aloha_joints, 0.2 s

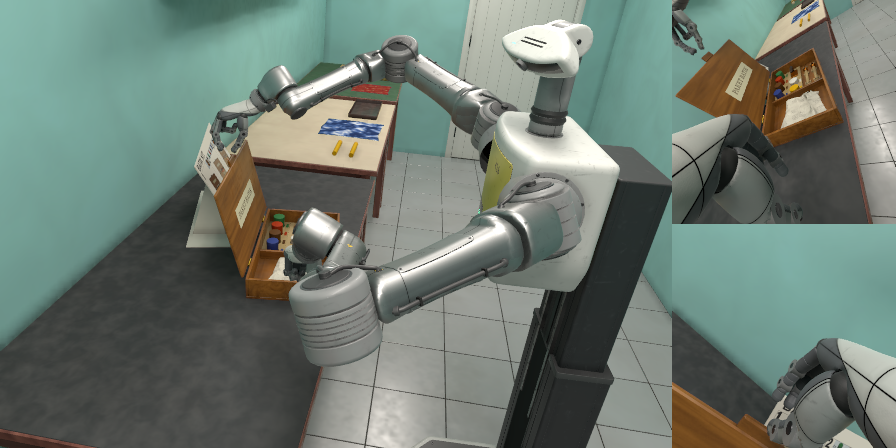R joints 93 72 -103 94 64 -33 57, 796 -364 358, 18 2 -98, 98 10 18, 19, tips 16 34 134, 26 68 136, 7 70 135, -11 44 71. L joints 68 57 -87 133 45 -45 41, 497 48 192, 0 0 -100, -44 90 0, 19, tips 14 -26 134, 16 -76 135, 7 -47 80, -11 -44 71. Torso joints 806. Base. Camera 346 1015 868, 8 -88 -46, -99 -12 6
[1.190, 0.994, -1.519, 2.324, 0.789, -0.792, 0.716, 0.19, 0.014, -0.026, 0.134, 0.016, -0.076, 0.135, 0.007, -0.047, 0.080, -0.011, -0.044, 0.071, 1.625, 1.265, -1.791, 1.642, 1.118, -0.573, 0.996, 0.19, 0.016, 0.034, 0.134, 0.026, 0.068, 0.136, 0.007, 0.070, 0.135, -0.011, 0.044, 0.071, 0.806, 0.000, 0.000, 0.000]

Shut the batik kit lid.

[1.191, 0.994, -1.519, 2.324, 0.790, -0.792, 0.716, 0.19, 0.015, -0.025, 0.134, 0.016, -0.075, 0.135, 0.007, -0.047, 0.080, -0.011, -0.044, 0.071, 1.579, 1.273, -1.782, 1.664, 1.044, -0.558, 1.051, 0.19, 0.016, 0.032, 0.134, 0.026, 0.069, 0.135, 0.007, 0.069, 0.136, -0.011, 0.044, 0.071, 0.806, 0.000, 0.000, -0.001]
